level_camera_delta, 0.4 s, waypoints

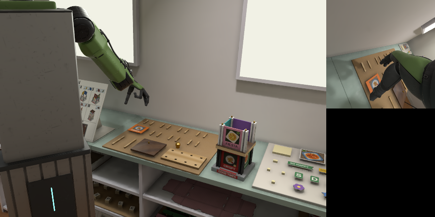R -140 546 1536, -5 97 -23, 100 6 1, 95, tips 15 -8 124, 24 101 126, 6 102 126, -10 40 66. Base. Camera 685, 0 35 94, 100 -1 0

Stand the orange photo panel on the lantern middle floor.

R536575458481547500499t500500500i500499500m500500500r500500499 B500500500
